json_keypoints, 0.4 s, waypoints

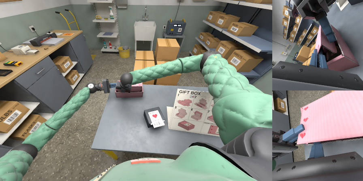R 687 -23 99, 42 21 -88, -16 -94 -30, 0. L 746 3 114, 13 -98 -16, -36 11 -93, 5. Base. Head -13 47. Camera 141 -18 678, 66 -16 -74, -23 -97 0
{"right": {"points": [636.1, -48.3, 205.1, 688.4, -13.5, 102.4, 685.3, -32.4, 96.4]}, "left": {"points": [731.1, 120.3, 133.0, 741.9, 4.2, 102.2, 750.9, 1.6, 125.3]}, "base": [0.0, 0.0, 0.000], "head": [-0.233, 0.821]}

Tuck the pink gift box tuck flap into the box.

{"right": {"points": [635.5, -48.7, 204.7, 688.4, -13.4, 102.4, 685.3, -32.4, 96.3]}, "left": {"points": [726.6, 121.5, 125.0, 739.4, 4.7, 98.3, 745.7, 2.8, 117.2]}, "head": [-0.226, 0.816]}
